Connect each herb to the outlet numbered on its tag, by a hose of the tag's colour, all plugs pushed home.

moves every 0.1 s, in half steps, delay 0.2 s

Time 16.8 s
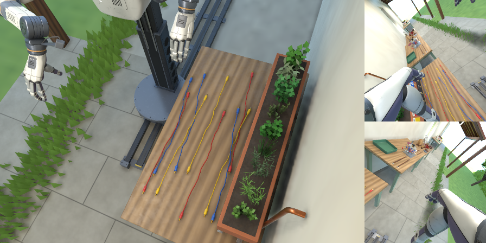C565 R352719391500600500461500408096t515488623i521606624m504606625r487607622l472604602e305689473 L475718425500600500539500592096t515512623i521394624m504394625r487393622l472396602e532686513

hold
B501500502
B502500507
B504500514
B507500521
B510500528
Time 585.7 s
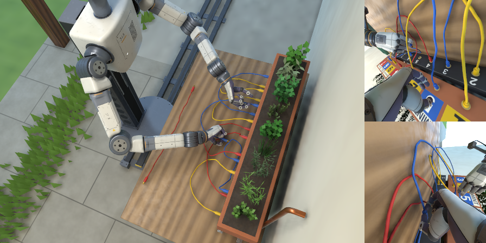C565 R517851380569566471539500592003t517533607i518558608m507545563r490543556l478542551e398796362 L548815418594516471533445577027t515474624i524432625m506432625r490460566l479461559e481794524

R489482488
R486476474
R485474463
R490480451
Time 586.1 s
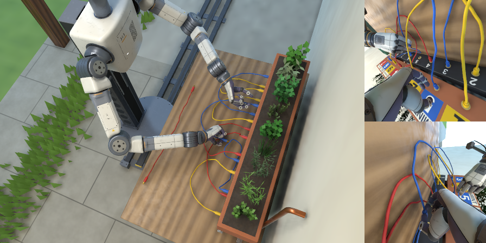C565 R516849379569567471539500592003t517533607i518558608m507545563r490543556l478542551e396795360 L548816418594516471533445577027t515474624i524432625m506432625r490460566l479461559e481794524

R500490446
R523498453
R547498472
R555500498t501507497i502493497e555502517
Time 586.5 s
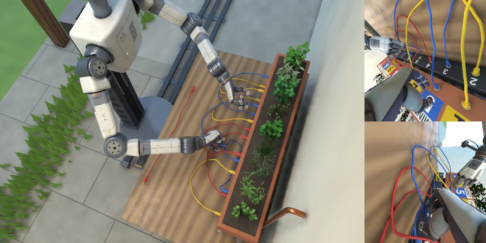C565 R514845370569567471539500592003t517533607i518558608m507545563r490543556l478542551e395792357 L548815418594516471533445577027t515474624i524432625m506432625r490460566l479461559e481794524

R552502520t500506497i501494497e551500518
R543504536t501506497e544504520
R535506545e535506521
R526512540
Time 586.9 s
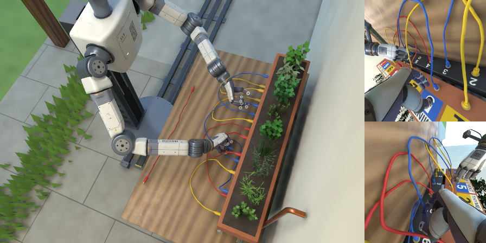C565 R524845368569567471538500592003t517534607i519558609m507545563r490543556l478542551e405793361 L548816418594516472533445577027t515474624i524432625m506432625r490460566l479461559e481794524

R517518526
R508520512
R502518504
R499512501
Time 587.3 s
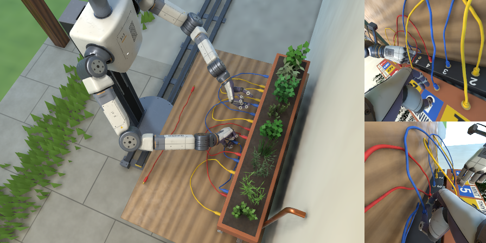C565 R530848376569567471539500592003t518533607i518558608m507545563r490543556l478542551e411794365 L548816418594516472533445577027t515474624i524432625m506432625r490460566l479461559e481794524

hold
hold
hold
R510498495503504505500
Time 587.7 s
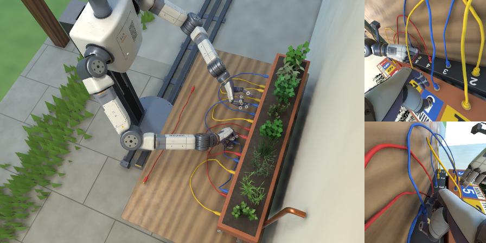C565 R530850376569567471539500592003t518533607i518558608m507545563r490543556l478542551e411795366 L548815418594516471533445577027t515474624i524432625m506432625r490460566l479461559e481794524

R521496492506508511500
R528494490506510514500
R525496490505510512500
R514498494503508508500
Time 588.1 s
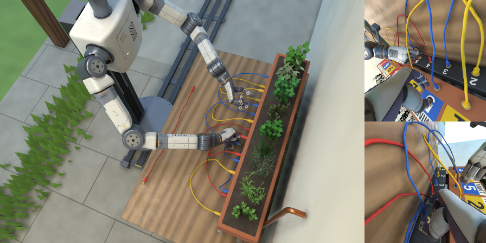C565 R533850375564571471542499591003t518533607i518558608m507545563r490543556l478542551e414794367 L548815418594516472533445577027t515474624i524432625m506432625r490460566l479461559e481794524

hold
R500500500
hold
hold
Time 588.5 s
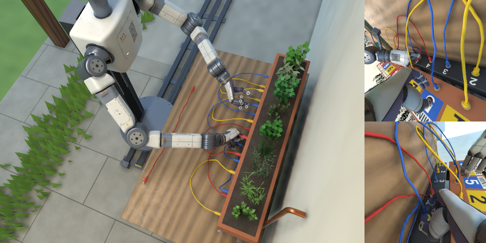C565 R535850374560574469546500589003t518533607i518558608m507545563r490543556l478542551e418792368 L548815418594516471533445577027t515474624i524432625m506432625r490460566l479461559e481794524

hold
hold
R500498500
hold
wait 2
